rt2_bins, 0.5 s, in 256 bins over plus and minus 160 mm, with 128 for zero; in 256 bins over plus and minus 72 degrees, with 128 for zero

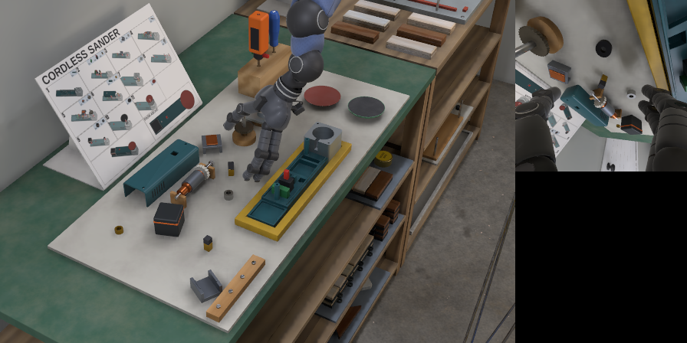R 746 -196 89, 52 11 -85, -52 82 -22, 139, tips 0 -82 177, 15 80 178, -15 80 178. Base. Camera 438 1167 1158, 15 -76 -63, -98 -19 0

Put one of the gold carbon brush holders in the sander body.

0 138 128 122 119 167 134 76 128 136 128 128 112 128 128 112 128 128 128 128
